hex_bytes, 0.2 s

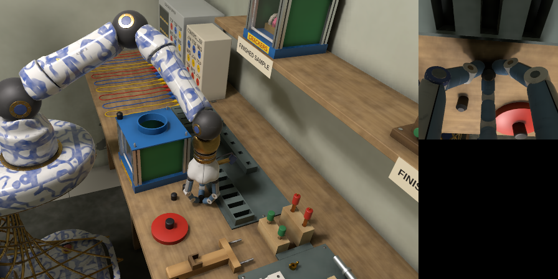R 29 725 712, 0 100 0, -3 0 -100, 11, tips 0 -13 146, 12 7 146, -12 7 146. Base. Camera 737, 4 59 81, 100 -7 0

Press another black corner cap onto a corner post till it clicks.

800800800800800800FFD800800800800800800800800800800800800
